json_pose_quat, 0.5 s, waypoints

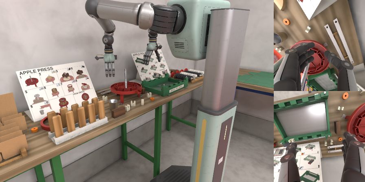R 497 -120 235, 0 0 -100, 0 100 0, 126, tips 0 -75 145, 23 74 147, 0 74 147, -23 74 147. L 580 218 178, 0 1 -100, 87 -50 0, 28, tips 0 23 145, 23 -22 147, 0 -22 147, -23 -22 147. Base. Camera -512 863 499, 73 -59 -34, -63 -77 -1
{"right": {"position": [0.497, -0.120, 0.235], "rotation": [0.001, 0.000, -1.000, 0.002], "gripper": 0.126, "thumb": [0.000, -0.075, 0.145], "index": [0.023, 0.074, 0.147], "middle": [0.000, 0.074, 0.147], "ring": [-0.023, 0.074, 0.147]}, "left": {"position": [0.580, 0.218, 0.178], "rotation": [0.003, -0.865, -0.502, -0.001], "gripper": 0.028, "thumb": [0.000, 0.023, 0.145], "index": [0.023, -0.022, 0.147], "middle": [0.000, -0.022, 0.147], "ring": [-0.023, -0.022, 0.147]}, "base": [0.000, 0.000, 0.000]}

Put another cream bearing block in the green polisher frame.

{"right": {"position": [0.497, -0.121, 0.234], "rotation": [0.001, 0.000, -1.000, 0.001]}, "left": {"position": [0.580, 0.217, 0.178], "rotation": [0.004, -0.865, -0.502, -0.001], "gripper": 0.027, "ring": [-0.023, -0.022, 0.146]}, "base": [-0.004, 0.021, 0.090]}
